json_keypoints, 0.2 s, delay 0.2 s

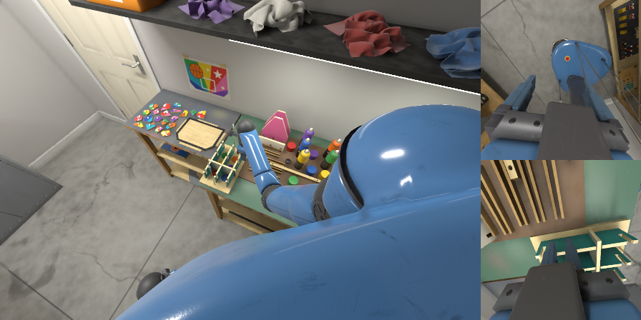R 528 -290 966, 0 0 -100, -61 79 0, 20. L 172 220 885, 0 0 -100, 5 -100 0, 94. Base. Head -28 58. Camera 91 -33 1741, 47 -25 -85, -47 -88 0
{"right": {"points": [528.6, -290.3, 1086.1, 540.7, -306.1, 966.1, 516.2, -274.6, 966.1]}, "left": {"points": [171.7, 220.1, 1004.7, 174.4, 163.2, 884.7, 168.8, 277.1, 884.7]}, "base": [0.0, 0.0, 0.000], "head": [-0.487, 1.012]}

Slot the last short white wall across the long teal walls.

{"right": {"points": [524.4, -386.7, 1080.0, 536.4, -403.1, 960.0, 511.9, -371.6, 959.9]}, "left": {"points": [171.8, 220.2, 1004.6, 174.4, 163.3, 884.6, 168.8, 277.2, 884.7]}, "base": [0.1, 0.0, 0.000], "head": [-0.489, 1.011]}
